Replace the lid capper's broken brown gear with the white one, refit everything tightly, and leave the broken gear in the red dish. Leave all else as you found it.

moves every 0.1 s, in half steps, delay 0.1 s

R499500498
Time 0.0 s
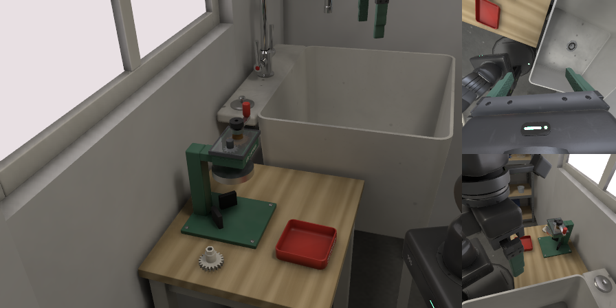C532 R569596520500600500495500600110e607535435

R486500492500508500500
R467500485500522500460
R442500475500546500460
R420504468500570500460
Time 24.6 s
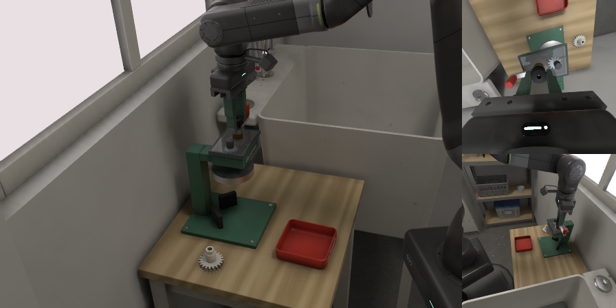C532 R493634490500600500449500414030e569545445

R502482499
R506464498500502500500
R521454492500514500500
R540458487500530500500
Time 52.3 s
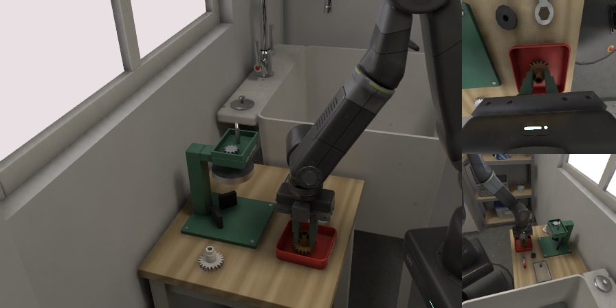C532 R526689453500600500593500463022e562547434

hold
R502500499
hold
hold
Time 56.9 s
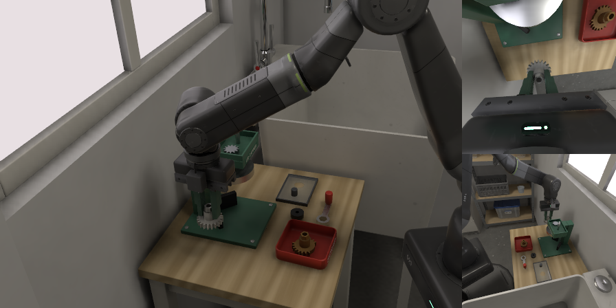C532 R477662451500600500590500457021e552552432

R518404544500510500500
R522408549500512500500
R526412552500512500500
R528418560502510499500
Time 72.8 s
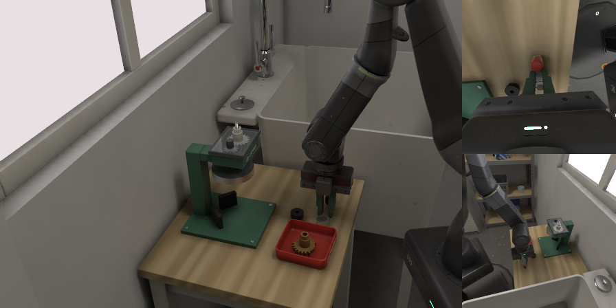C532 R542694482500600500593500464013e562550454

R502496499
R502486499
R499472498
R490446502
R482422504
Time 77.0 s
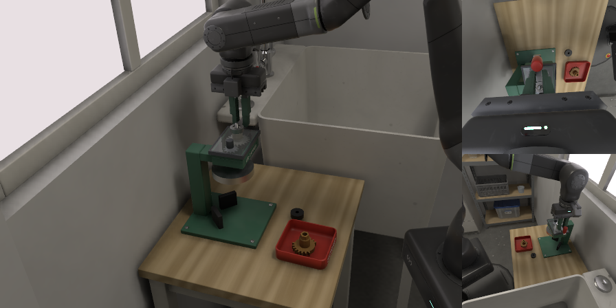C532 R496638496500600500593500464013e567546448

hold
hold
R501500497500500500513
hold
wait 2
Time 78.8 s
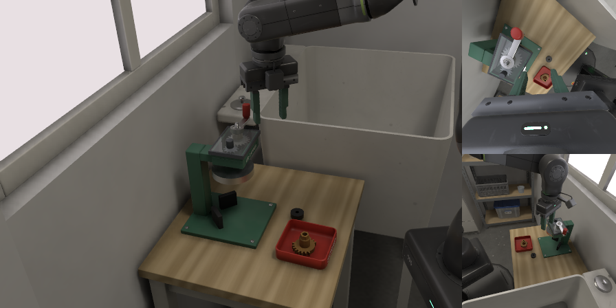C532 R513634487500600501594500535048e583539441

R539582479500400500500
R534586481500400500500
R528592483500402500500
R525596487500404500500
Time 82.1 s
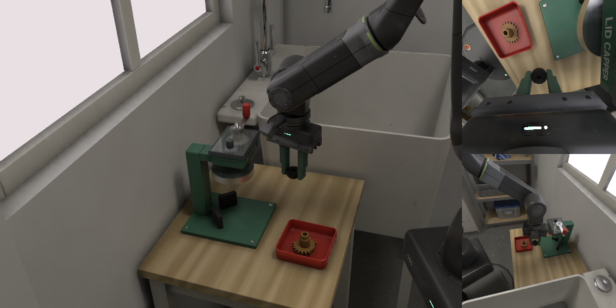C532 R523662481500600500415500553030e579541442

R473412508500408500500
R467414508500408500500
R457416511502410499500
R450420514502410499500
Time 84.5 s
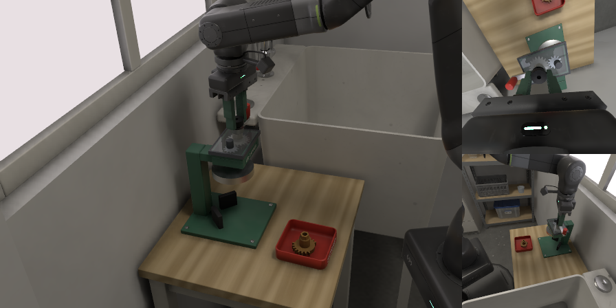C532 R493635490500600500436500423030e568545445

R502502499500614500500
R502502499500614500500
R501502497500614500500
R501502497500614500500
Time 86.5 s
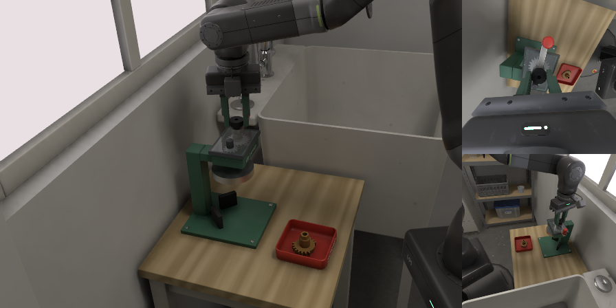C532 R493635490500600500599500483030e568545445

R501502497500614500500
R501502497500614500500
R501502497500614500500
R501502497500616500500
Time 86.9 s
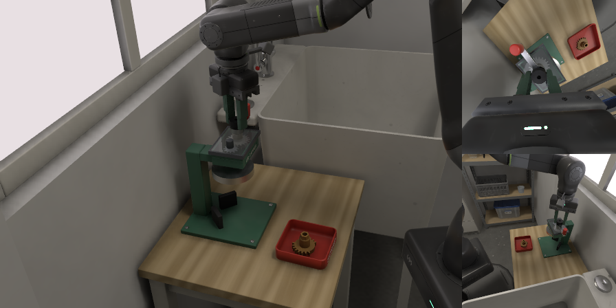C532 R493635490500600500553500415030e568545445

R501502497500608500500
R501502497500568500500
hold
hold
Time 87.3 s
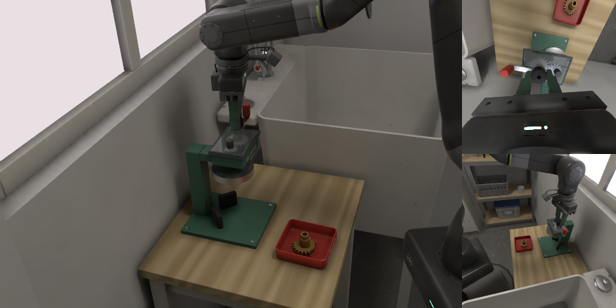C532 R493635490500600500488500401030e568545445

hold
R501502497500502500510
hold
hold
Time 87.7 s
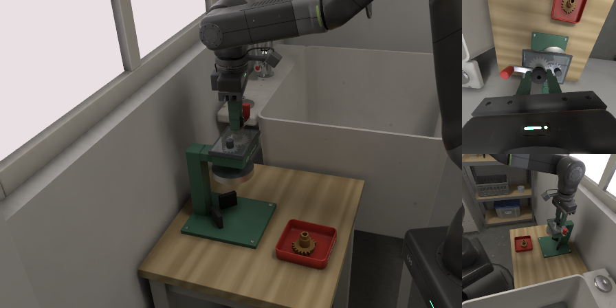C532 R493635490500600500483500401030e568545445

hold
hold
hold
R502496499500472500500
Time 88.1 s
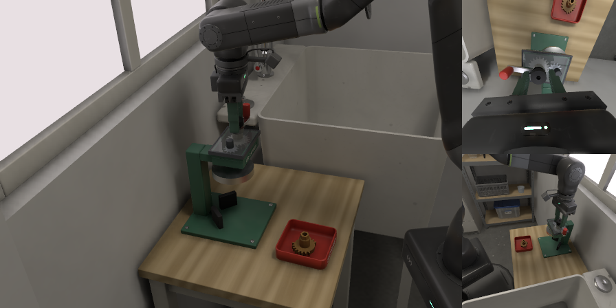C532 R493635489500600500483500401040e568545445

R502496499500426500500
R502498499500394500500
R502498499500382500500
R502498499500380500500
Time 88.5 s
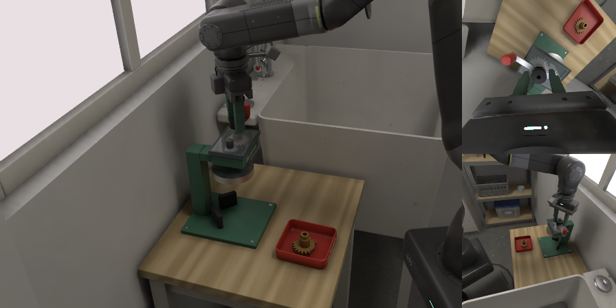C532 R493635489500600500539500408040e568545445

R502498499500380500500
R504498499500382500500
R504498499500382500500
R502498499500380500500
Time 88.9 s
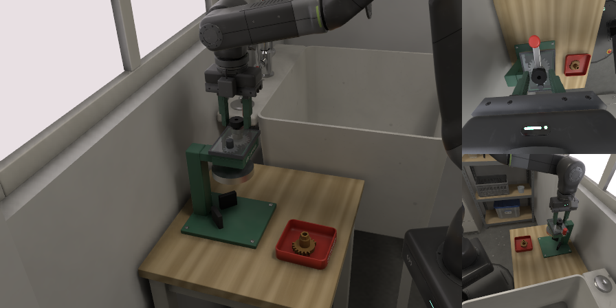C532 R493635490500600500596500472040e568545445

R501498497500380500500
R501498497500382500500
R502498499499382498500
R502498499499380498500
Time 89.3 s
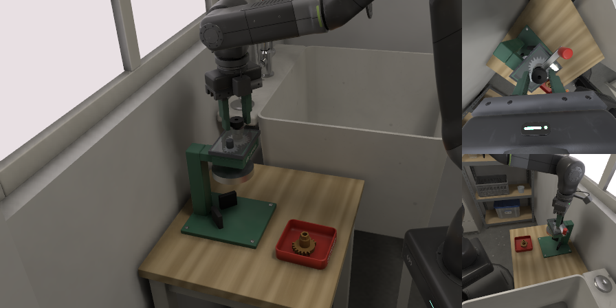C532 R493635489500600500582500557040e568545445

R502498499500380500500
R502498499500380500500
R502498499500382500500
R501498497500382500500
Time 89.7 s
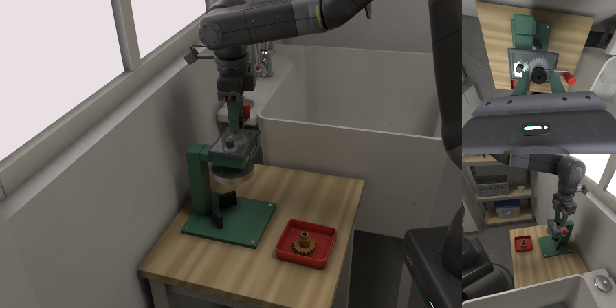C532 R493635490500600500507500600040e568545445

R503498497500380500500
R504498499500380500500
R502498499500382500500
R502498499500382500500
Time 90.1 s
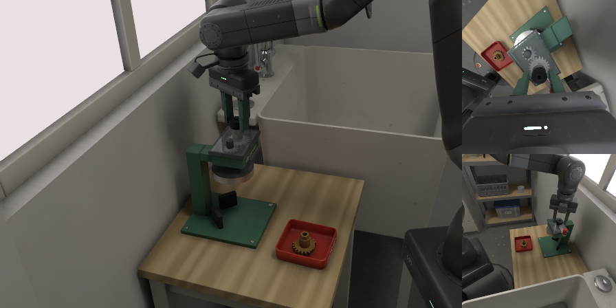C532 R493635489500600500428500569040e568545445

R502498499500380500500
R502498499500380500500
R502498499500380500500
R501498497500380500500
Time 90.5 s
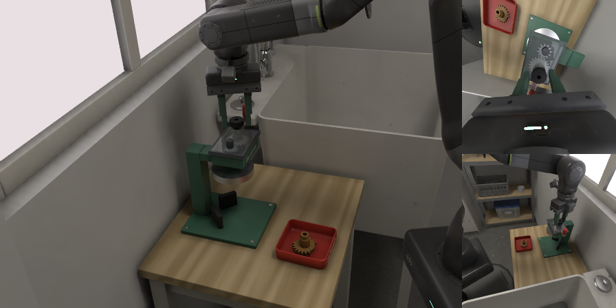C532 R493635490500600500400500499040e568545445

R501498497500382500500
R502498499500408500460
R502498499501454502500
hold
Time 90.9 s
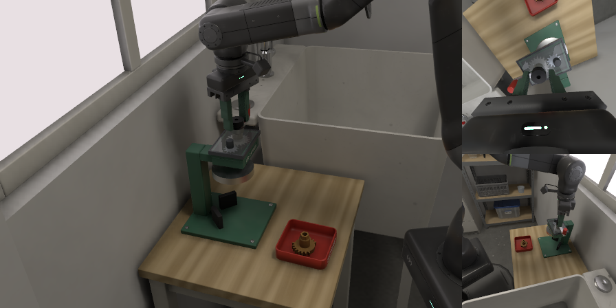C532 R493635490500600500435501424040e568545445

hold
hold
R503498497500500500500
R503498497500526500500
R503498497500574500500
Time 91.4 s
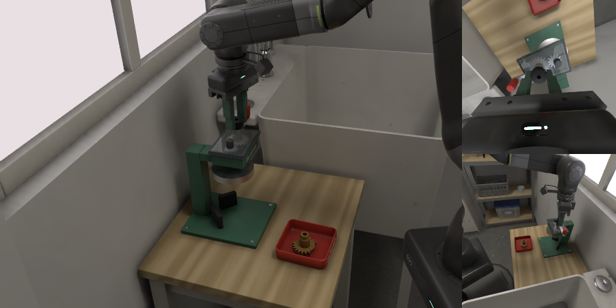C532 R493635490500600501435500424030e568545445

R501498497498608501500
R501498497498620501500
R501498497500620500500
R501498497500620500500
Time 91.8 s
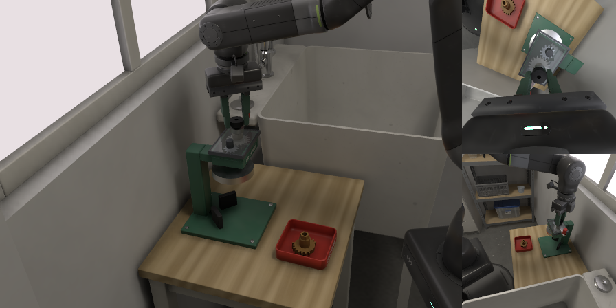C532 R493635490500600500400500491030e568545445

R501498497501620502500
R501498497501620502500
R501498497501618502500
R501498497501618502500
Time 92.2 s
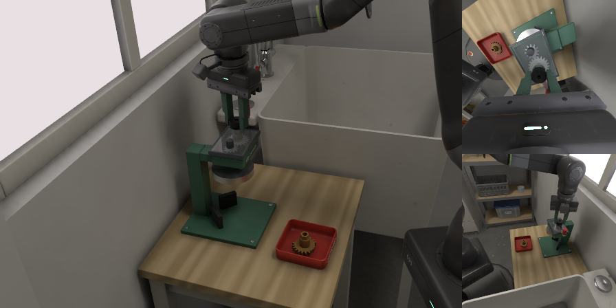C532 R493635490500600500430500572030e568545445

R501498497501620502500
R501498497501620502500
R501498497501620502500
R501498497501620502500
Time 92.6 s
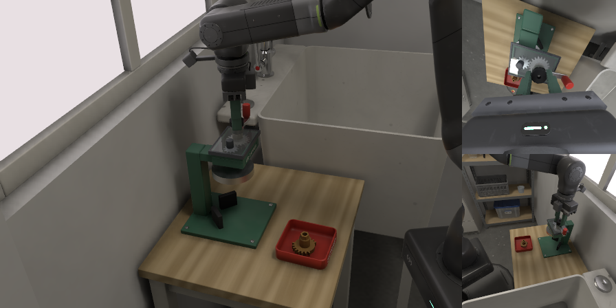C532 R493635490500600500511500599030e568545445

R501498497500620500500
R502498499502618499500
R502498499502618499500
R502498499502620499500
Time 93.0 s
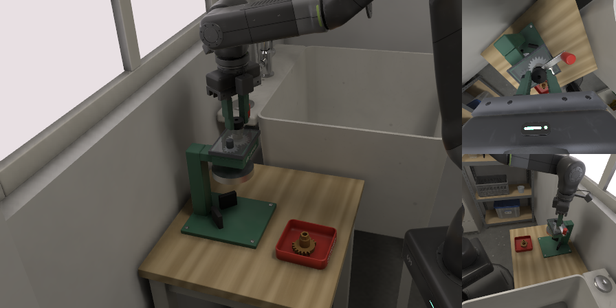C532 R493635489500600500584500554030e568545445

R502498499502620499500
R502498499500620500500
R502498499500620500500
R502498499500620500500
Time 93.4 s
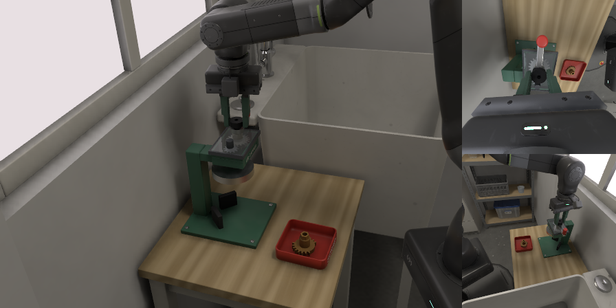C532 R493635489500600500595500469030e568545445

R502498499500618500500
R502498499500618500500
R502498499500620500500
R502498499500620500500
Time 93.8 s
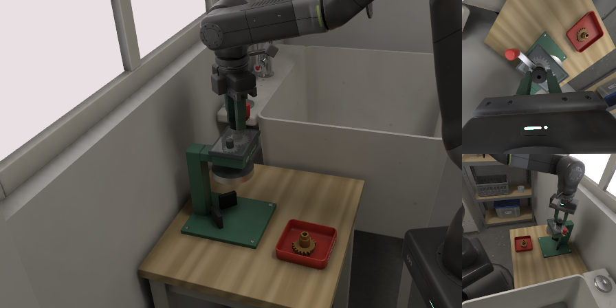C532 R493635490500600500536500407030e568545445

R502498499500594500500
R504498499500546500500
hold
hold
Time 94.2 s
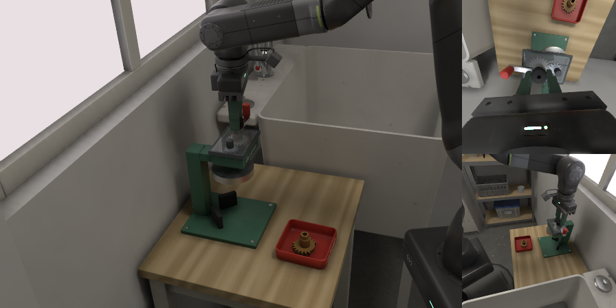C532 R493635490500600500483500401030e568545445

R503498497500500500510
hold
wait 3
R502498499
R502500499500492500500
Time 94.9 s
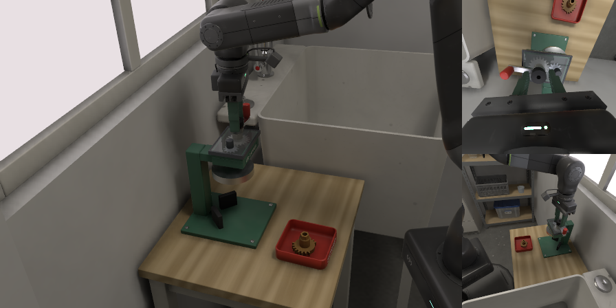C532 R493635489500600500483500401040e568545445

R502500499500450500500
R502498499500406500500
R502498499500386500500
R502498499500382500500
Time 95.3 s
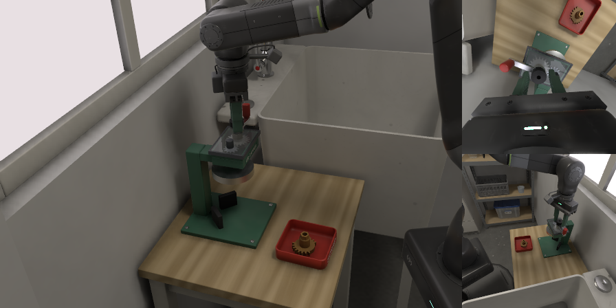C532 R493635490500600500519500402040e568545445

R501498497500380500500
R501498497500380500500
R502498499500382500500
R502498499500382500500
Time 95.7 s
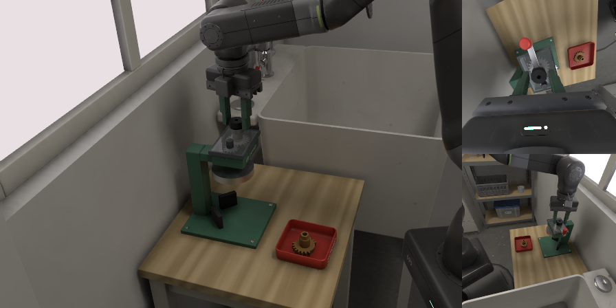C532 R493635489500600500588500452040e568545445

R502498499500380500500
R502498499500380500500
R502498499500382500500
R502500499502382499500
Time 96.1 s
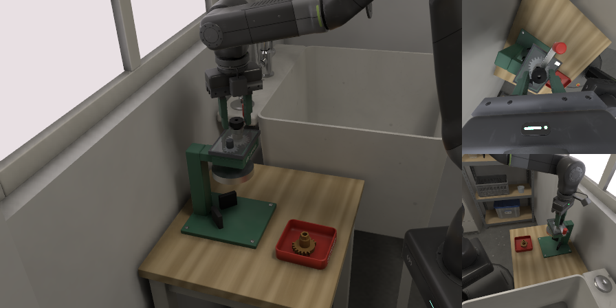C532 R493635490500600500593500538040e568545445

R501500497502380499500
R503498497500380500500
R504498499500380500500
R502498499500380500500
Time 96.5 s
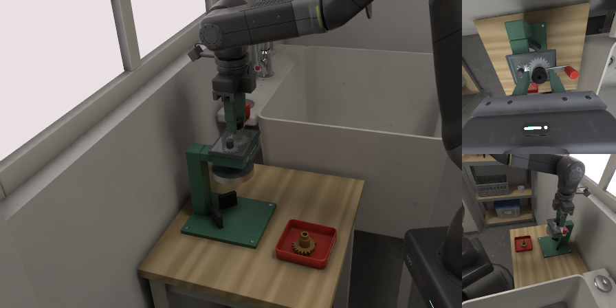C532 R493635489500600500529500596040e568545445

R502498499500382500500
R502498499500382500500
R502498499500380500500
R501498497502380499500
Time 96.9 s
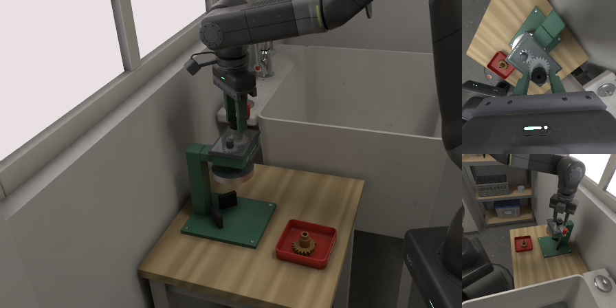C532 R493635490500600500445500583040e568545445

R501498497502382499500
R502498499500382500500
R502498499500380500500
R502500499500380500500
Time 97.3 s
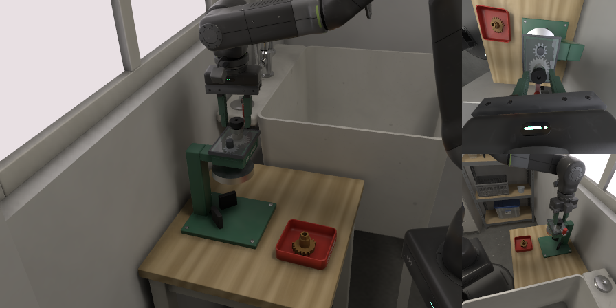C532 R493635489500600500400500510040e568545445

R502498499500380500500
R502498499500390500460
R504498499500430500500
hold
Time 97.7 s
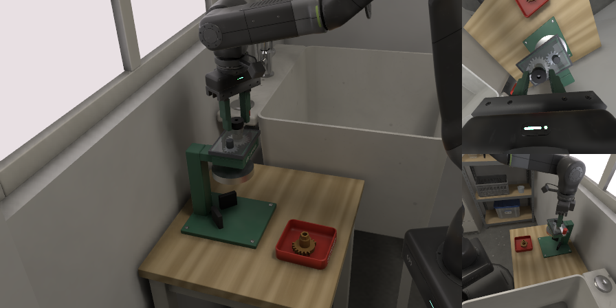C532 R493635490500600500428500431040e568545445

hold
R501498497500508500500
R501498497500548500500
R501498497501594502500
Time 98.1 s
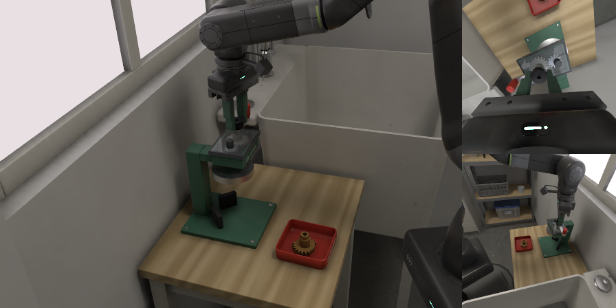C532 R493635490500600500435500424030e568545445

R501498497501616502500
R501498497500618500500
R501498497501618502500
R501498497501620502500
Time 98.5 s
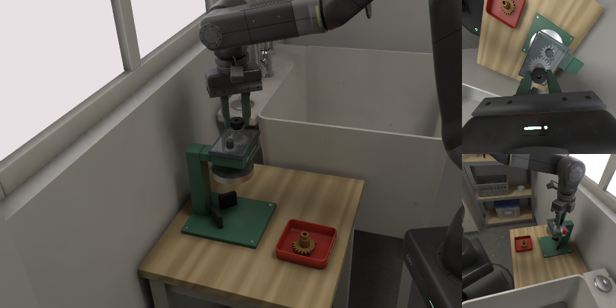C532 R493635490501600500400501491030e568545445

R501498497501620502500
R501498497501620502500
R501498497501620502500
R501498497501620502500
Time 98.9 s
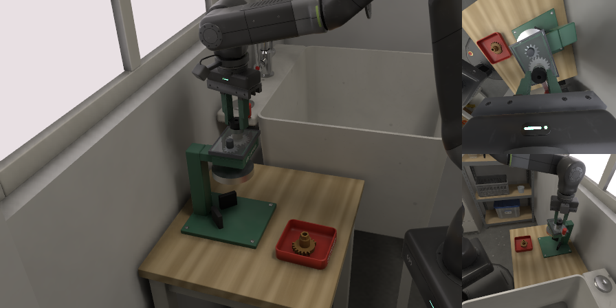C532 R493635490501600500430500572030e568545445

R501498497501620502500
R501498497501618502500
R501498497501618502500
R502498499502620499500
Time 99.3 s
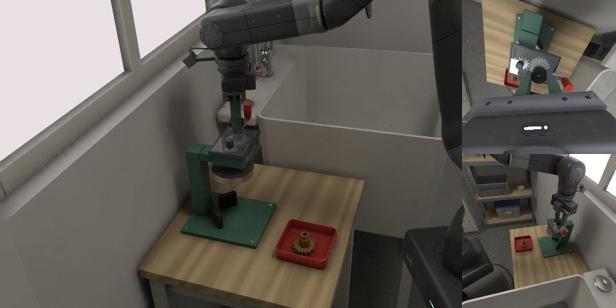C532 R493635490500600500511500599030e568545445

R502498499502620499500
R502498499502620499500
R501498497500620500500
R501498497500620500500
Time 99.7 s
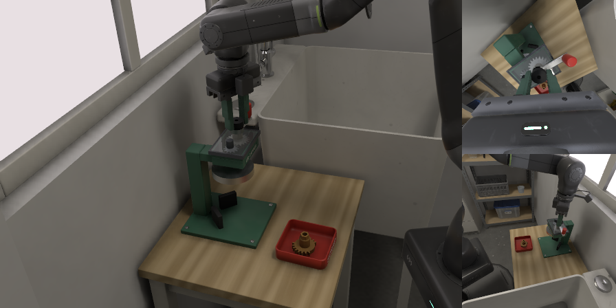C532 R493635490500600500584500554030e568545445

R501498497502618499500
R502498499500618500500
R502498499500620500500
R502498499500620500500
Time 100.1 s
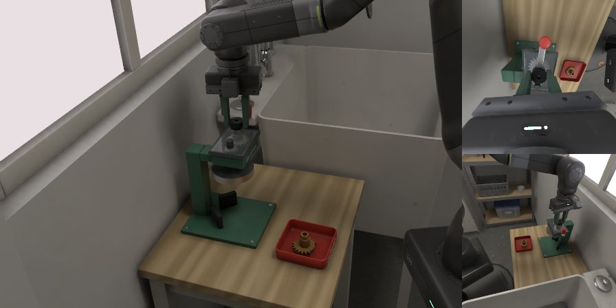C532 R493635490500600500595500469030e568545445

R501498497500620500500
R501498497500620500500
R501498497500620500500
R502498499500610500500
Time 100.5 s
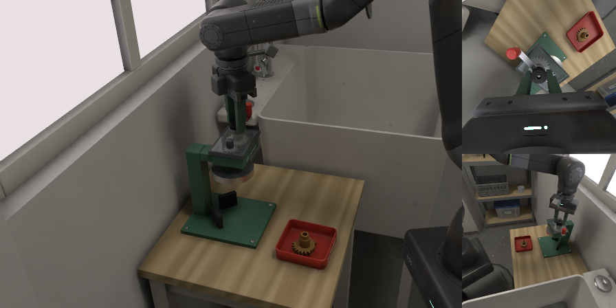C532 R493635490500600500536500407030e568545445

R502498499500570500500
R502498499500526500500
hold
hold
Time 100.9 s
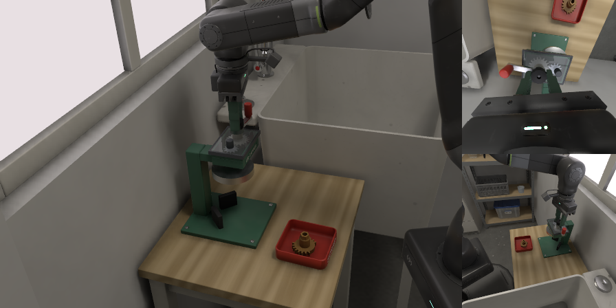C532 R493635490500600500483500401030e568545445

R501498497500500500510
hold
hold
hold
R502500499500476500500
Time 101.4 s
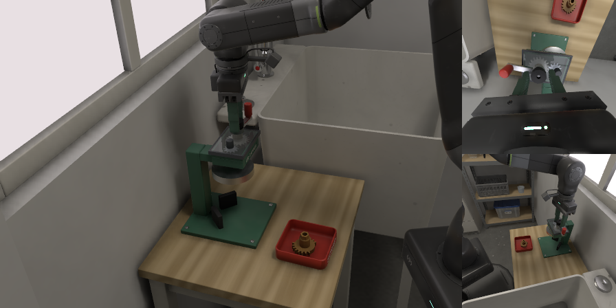C532 R493635489500600500483500401040e568545445

R502500499500430500500
R504498499500398500500
R504498499500388500500
R502498499500388500500
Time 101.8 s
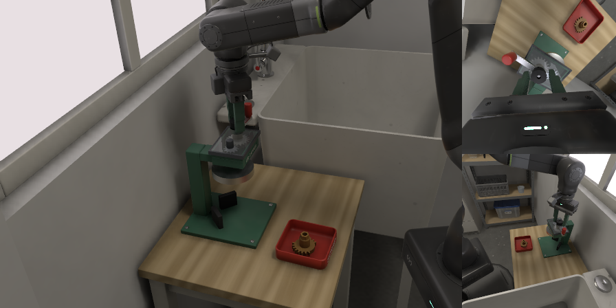C532 R493635489500600500537500407040e568545445

R502498499500388500500
R502498499500388500500
R502498499500388500500
R501498497500388500500
